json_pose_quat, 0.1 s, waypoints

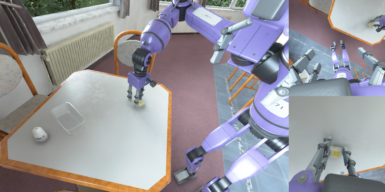R 438 -411 822, -1 1 -100, -94 -35 1, 44. L 412 -30 1210, 0 0 -100, 0 -100 0, 128. Camera 717 93 1347, -41 -64 -65, -89 44 13
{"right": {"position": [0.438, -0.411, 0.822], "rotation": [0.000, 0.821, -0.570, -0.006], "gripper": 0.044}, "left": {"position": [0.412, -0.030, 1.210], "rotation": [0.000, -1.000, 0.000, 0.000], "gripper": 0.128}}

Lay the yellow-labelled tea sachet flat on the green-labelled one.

{"right": {"rotation": [0.001, 0.818, -0.575, -0.003], "gripper": 0.066}}
